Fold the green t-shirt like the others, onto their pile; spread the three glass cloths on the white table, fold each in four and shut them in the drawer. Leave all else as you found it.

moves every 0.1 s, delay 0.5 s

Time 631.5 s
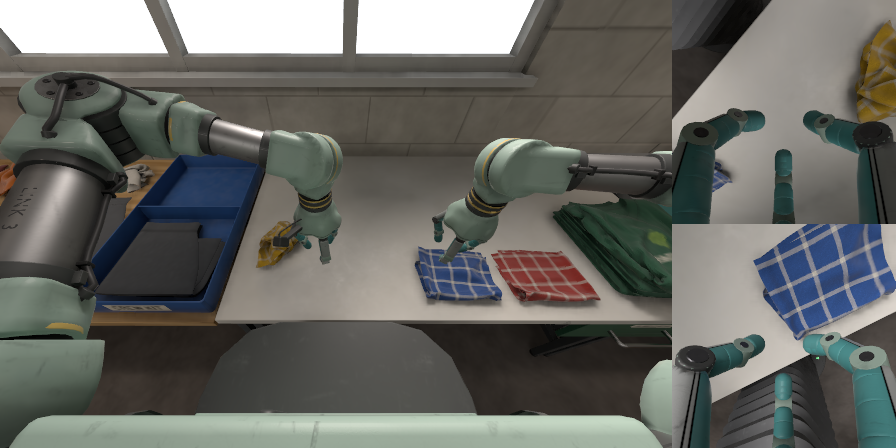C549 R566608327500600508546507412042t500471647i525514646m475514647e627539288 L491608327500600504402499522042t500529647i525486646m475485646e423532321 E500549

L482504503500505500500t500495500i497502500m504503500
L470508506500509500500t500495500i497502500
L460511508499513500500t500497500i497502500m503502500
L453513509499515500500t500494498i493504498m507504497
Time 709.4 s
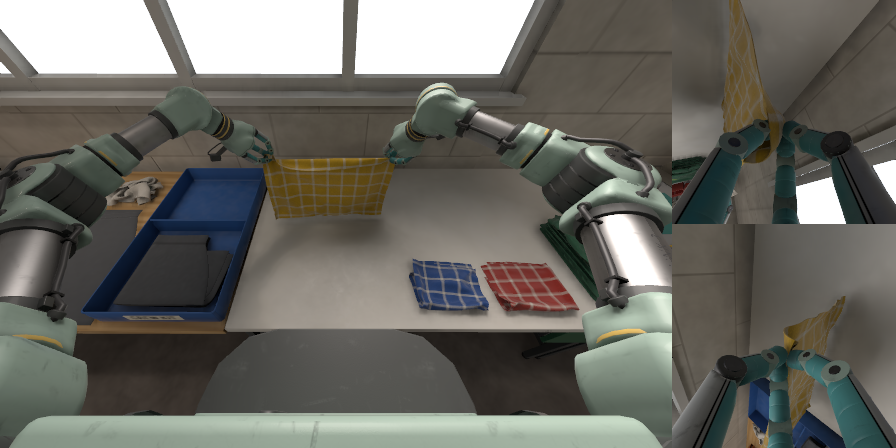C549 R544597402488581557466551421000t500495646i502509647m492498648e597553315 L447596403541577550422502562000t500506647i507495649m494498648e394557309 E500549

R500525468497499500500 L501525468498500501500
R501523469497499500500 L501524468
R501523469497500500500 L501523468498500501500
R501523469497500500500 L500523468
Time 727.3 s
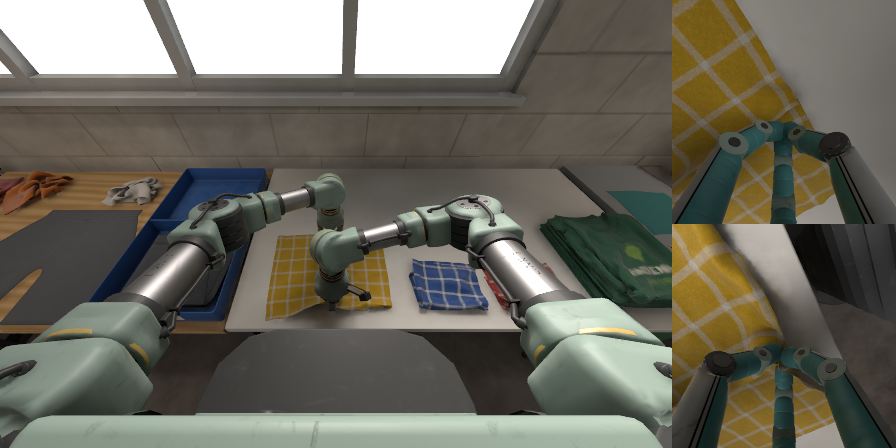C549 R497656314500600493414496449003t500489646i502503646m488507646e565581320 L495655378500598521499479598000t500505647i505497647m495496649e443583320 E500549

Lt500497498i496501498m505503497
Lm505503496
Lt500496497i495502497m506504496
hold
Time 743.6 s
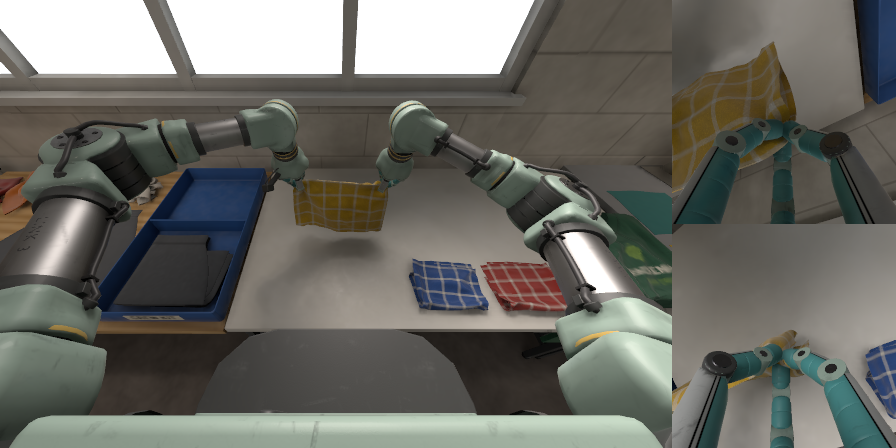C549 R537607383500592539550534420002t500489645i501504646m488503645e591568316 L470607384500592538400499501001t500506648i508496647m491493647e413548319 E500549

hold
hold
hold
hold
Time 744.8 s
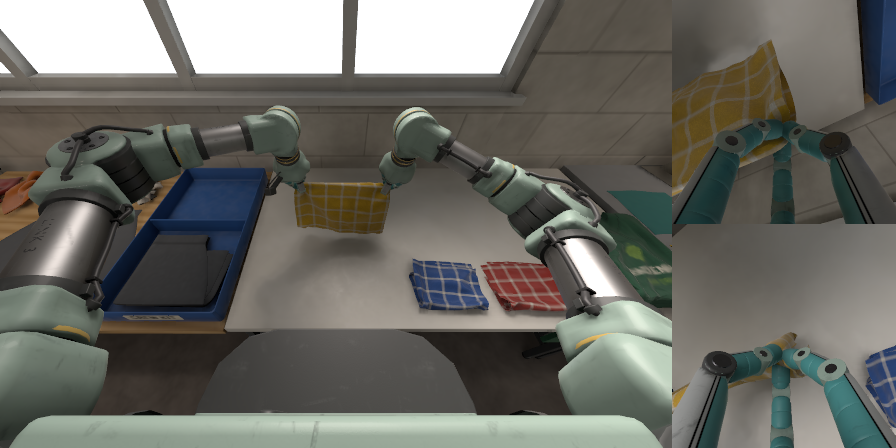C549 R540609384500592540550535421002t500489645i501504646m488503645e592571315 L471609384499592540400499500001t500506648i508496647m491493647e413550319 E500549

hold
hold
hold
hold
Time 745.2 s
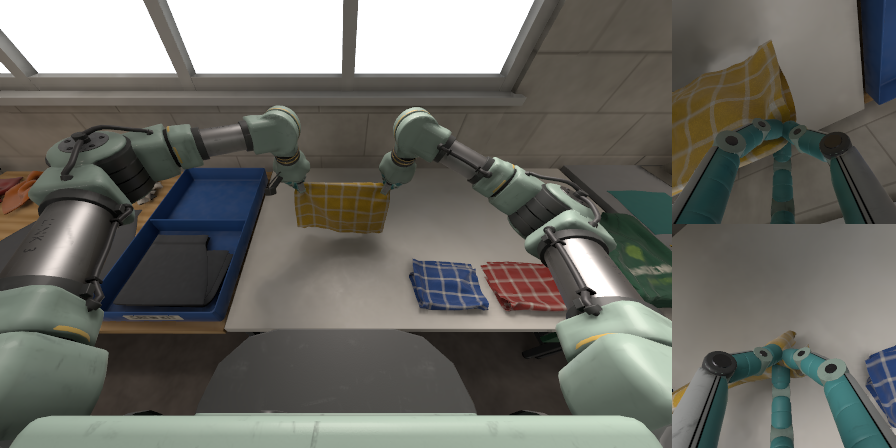C549 R540609384500592540550535421002t500489645i501504646m488503645e592571315 L471609384499592540400499500001t500506648i508496647m491493647e413550319 E500549

hold
hold
hold
hold
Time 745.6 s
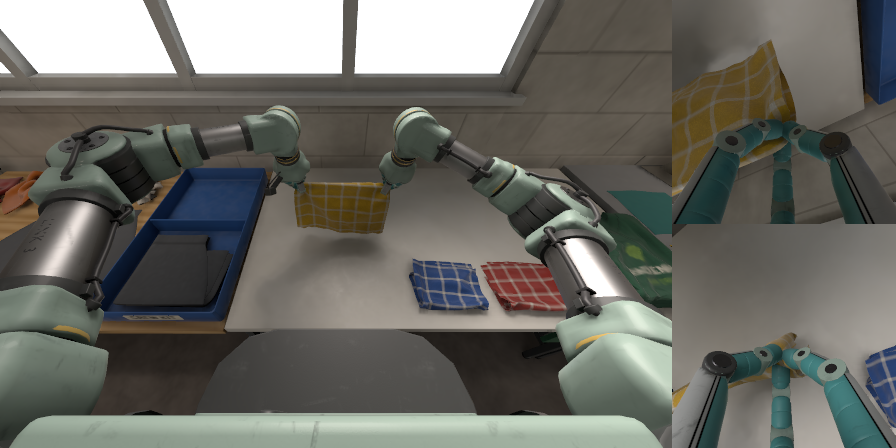C549 R540609384500592540550535421002t500489645i501504646m488503645e592571315 L471609384499592540400499500001t500506648i508496647m491493647e413550319 E500549

hold
R500499499500497499500
R500499499501494498500
R500499498501490497500
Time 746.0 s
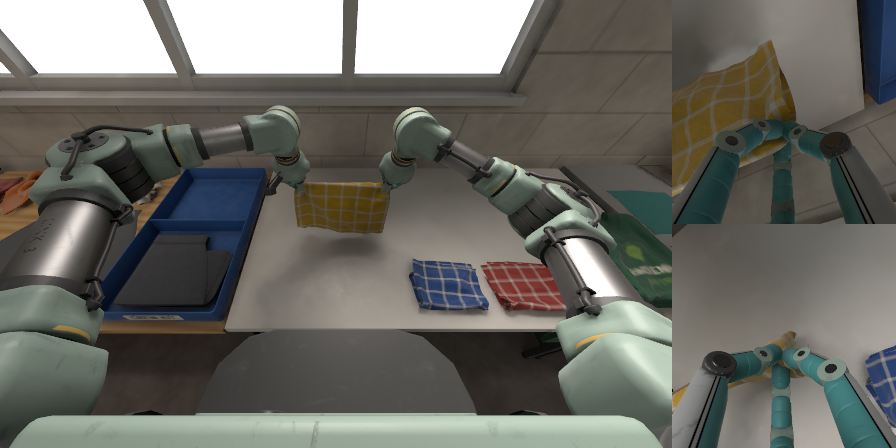C549 R540609384500592540550535421002t500489645i501504646m488503645e592571315 L471609384499592540400499500001t500506648i508496647m491493647e413550319 E500549

R501499498501487496500
R501498498500485496500
R501498499500484496500t500520488
R501498499500484496500
R502499499501484495500
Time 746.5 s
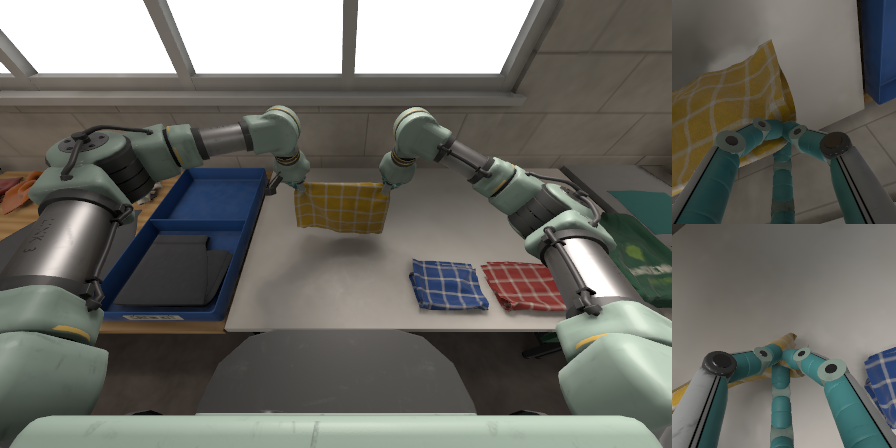C549 R540609384499591540552535422002t500490645i501504646m488503645e592571315 L471609384499592540400499500001t500506648i508496647m491493647e413550319 E500549

R502499498501484495500
R501498498501484495500
R501498498500486496500
R501498498500489497500
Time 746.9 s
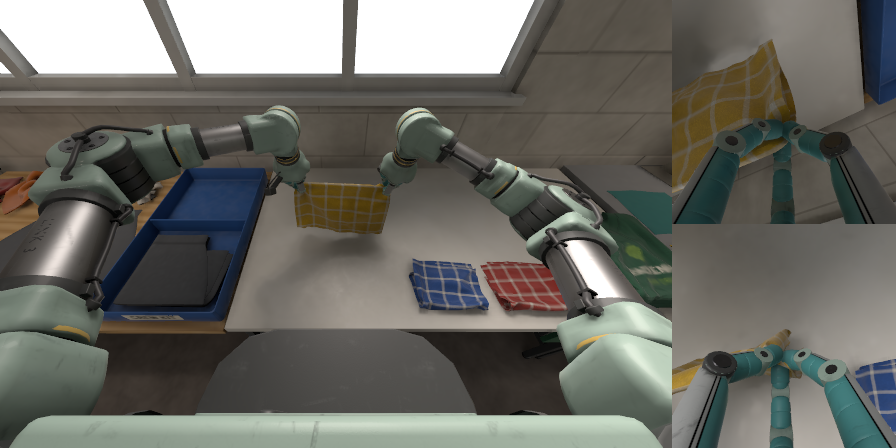C549 R540609384497591541565533431002t500490645i501505646m488503645e593571314 L471609384499592540400499500001t500506648i508496647m491493647e413550319 E500549

R501499499500493498500
hold
hold
hold
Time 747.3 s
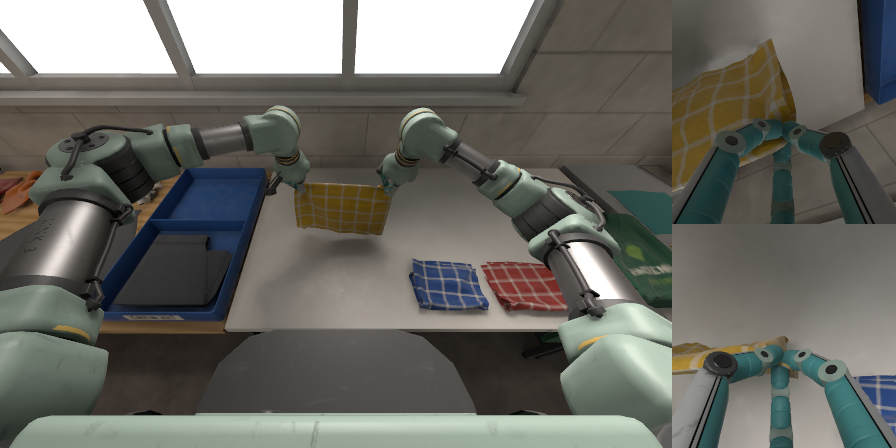C549 R540609384494591540578529444002t500491645i500505646m488502645e594572314 L471609384499592540400499500001t500506648i508496647m491493647e413550319 E500549

R500498498
hold
hold
hold
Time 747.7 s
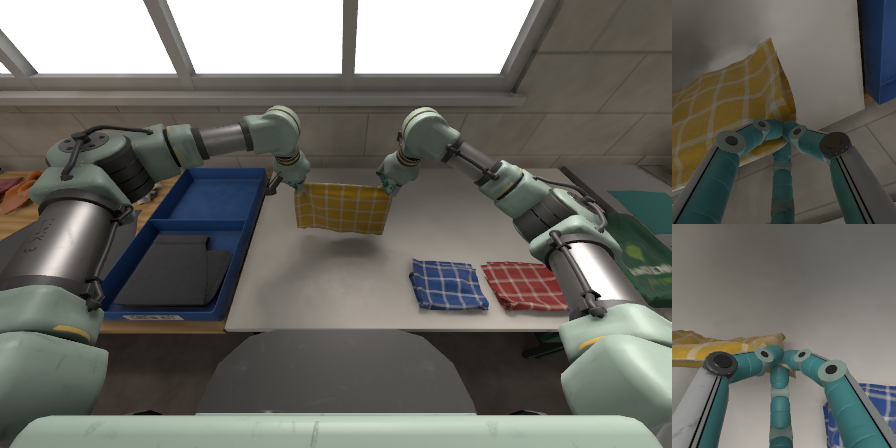C549 R540609384493591540584527453002t500491645i500505646m487502645e595572313 L471609384499592540400499500001t500506648i508496647m491493647e413550319 E500549

hold
hold
hold
hold
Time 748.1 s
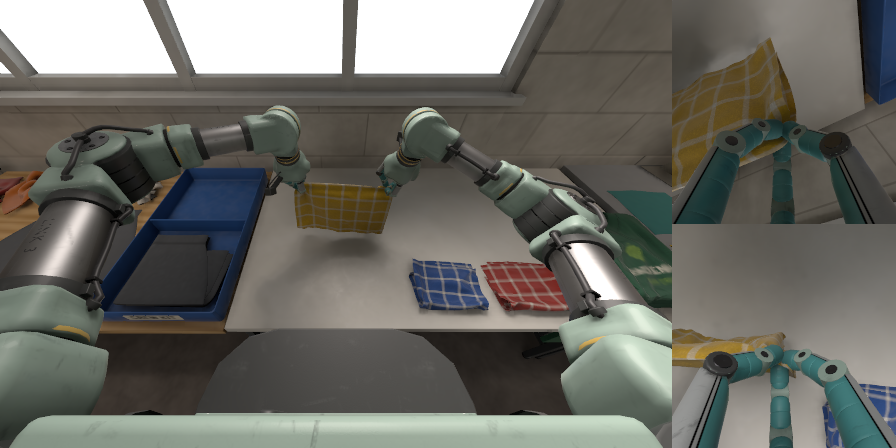C549 R540609384493591540584527453002t500491645i500505646m487502645e595572313 L471609384499592540400499500001t500506648i508496647m491493647e413550319 E500549

hold
R500500499500503501500 L499500499
R500502499500507502500 L499502499
R499505498500512503500 L499506498
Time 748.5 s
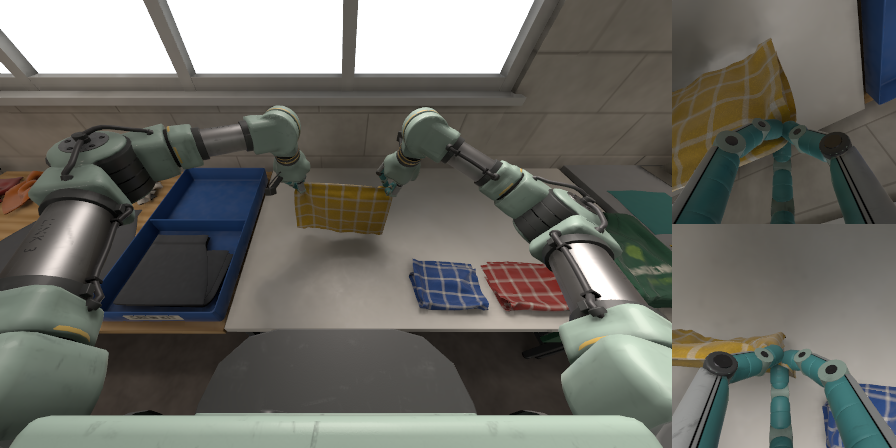C549 R540609384493591540584527453002t500491645i500505646m487502645e595572313 L471609384499592540400499500001t500506648i508496647m491493647e413550319 E500549

R499508497500516504500 L499509497
R498512496500519504500 L499512496
R498514495500520505500 L498514495
R499516495500521505500 L499516495
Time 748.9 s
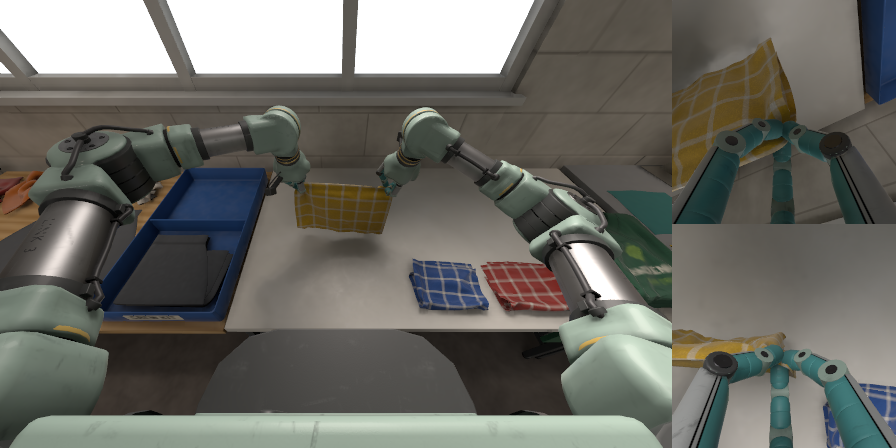C549 R540610384493591540583528452002t500491645i500505646m487502645e595572313 L471609384499592540400499500001t500506648i508496647m491493647e413550320 E500549

R499518493499520505500 L499518494
R500521490499518505500 L500521490
R500523486499515505500 L500523486
R500524481499512504500 L500524480499500500500
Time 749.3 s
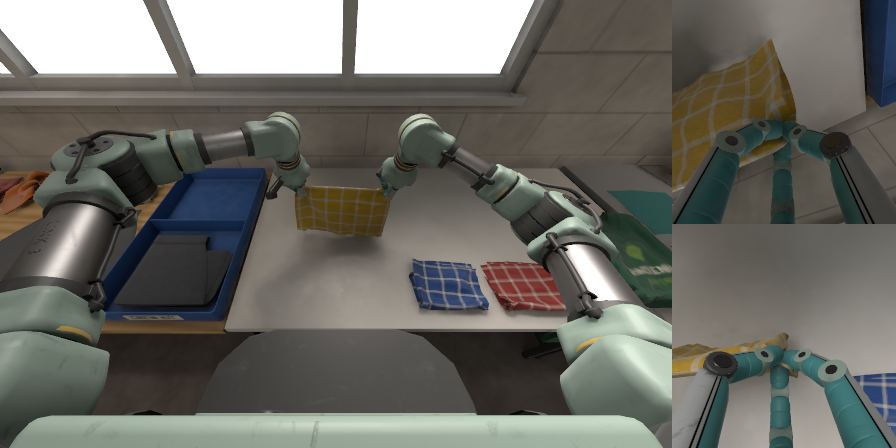C549 R540613384496591541572531438002t500491645i500505646m487502645e594573313 L471612384499592540400499500001t500506648i508496647m491493647e413552319 E500549

R500523476499509504500 L499523476
R500522473499508503500 L499523473
R500522471499506503500 L499522471499500500500
R500521470499506502500 L500521470
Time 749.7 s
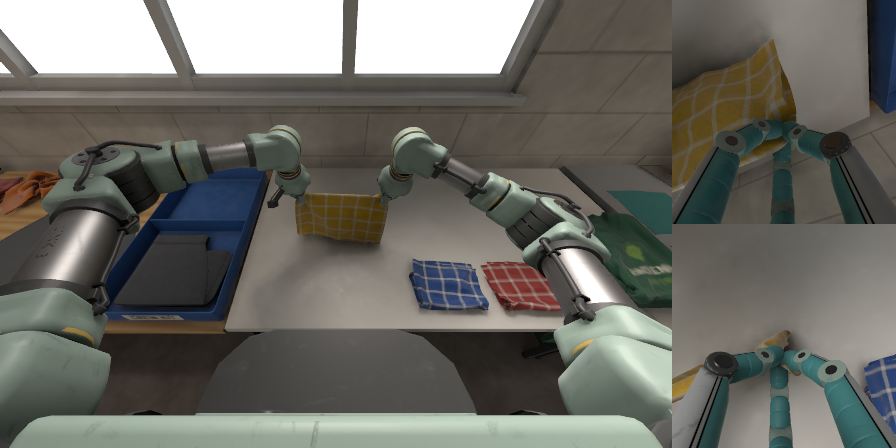C549 R540619382499592540555534424002t500491645i500505646m487502645e593576313 L471619382499592540400499500001t500505648i508496648m491493647e413555319 E500549

R500521470499506502500e506518488 L500521470
R500520470499506502500 L500520470499501500500
R500520470498506502500 L500520470
R500521470498505502500 L500521470498500500500
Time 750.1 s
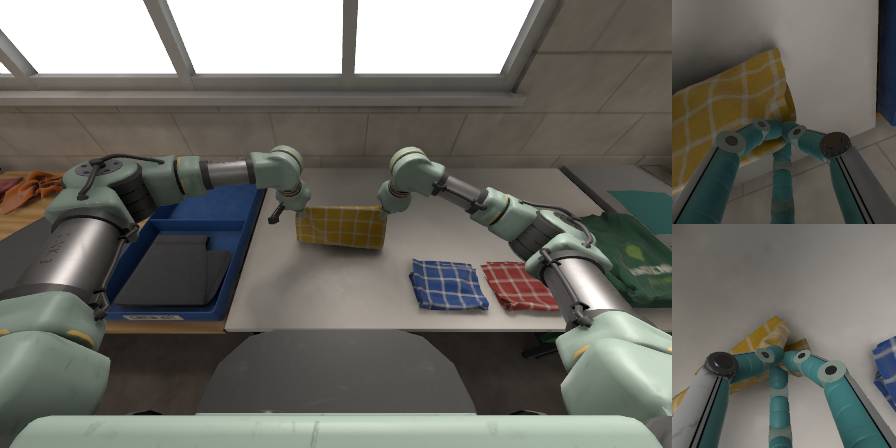C549 R540627375500592540545535418002t500491644i499505646m487501645e596581310 L470627375499592539400499500001t500505647i508496648m491493647e410560318 E500549

R500521470 L500521470
R500521470499502501500 L499521470
R500521470499501501500 L499521470499500499500
R499520471 L499521470
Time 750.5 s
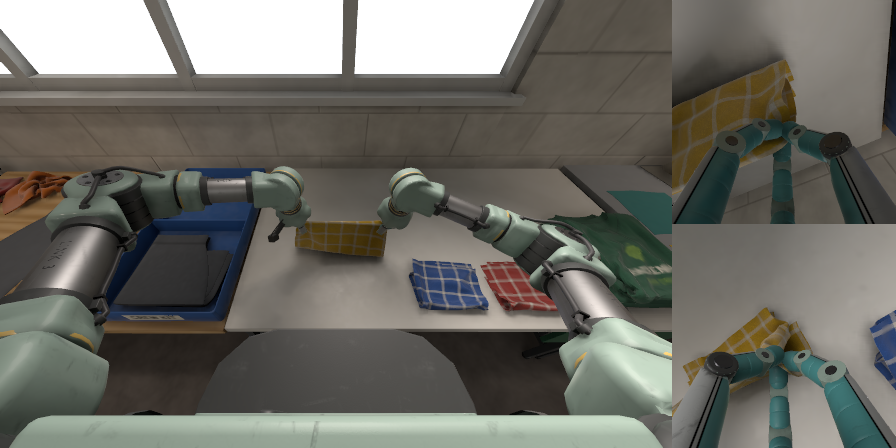C549 R540635365500592538538536415002t500492644i499505646m487501645e599587306 L471634366499592538400499500001t500505647i508496648m491493647e408564316 E500549

R500521470499500500500 L500521470498500500500
R500520470498500500500 L500520470
R500520470 L500520470498500500500
R500519469 L500519469
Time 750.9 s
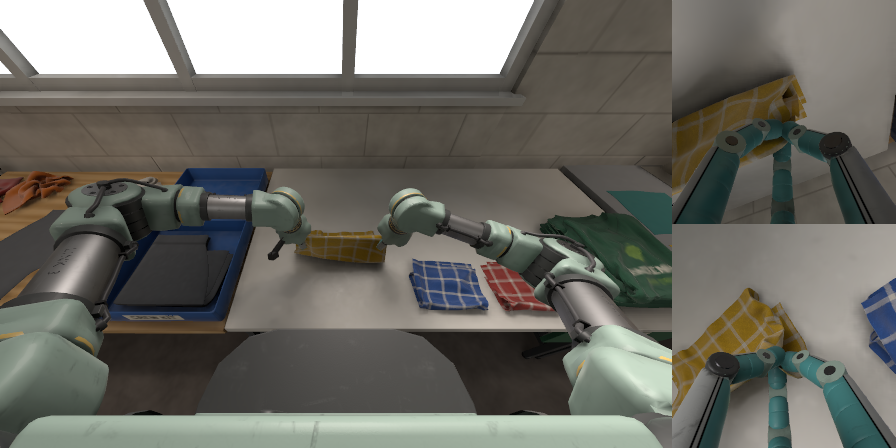C549 R540642356500593537535535413001t500493644i498504645m486500645e602591302 L471641356499593537400499500001t500505647i508496648m491493647e406568315 E500549

R500519469499500500500 L500518469498500500500
R500518468498500500500 L499518468498500500500
R500517468497500500500 L500517467497500500500
R500516467497500500500 L500516467497500500500
